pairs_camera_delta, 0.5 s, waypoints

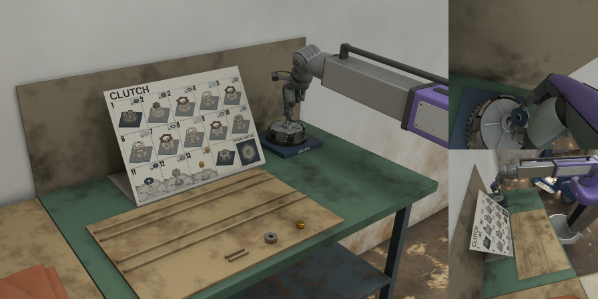R 203 -116 1492, -2 91 42, -9 -42 90, 7, tips 15 28 122, 16 68 122, 7 32 70, -8 29 65, -17 31 57. Base. Camera 656, 1 -90 -44

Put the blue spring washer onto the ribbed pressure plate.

position x=-1 y=+5 z=+2 grip=-7 thumb thumb_x=+1 thumb_y=+13 thumb_z=-4 index index_x=+2 index_y=-12 index_z=-3 middle middle_x=+0 middle_y=+0 middle_z=+0 ring ring_x=+0 ring_y=+0 ring_z=-1 little little_x=+0 little_y=+0 little_z=+0
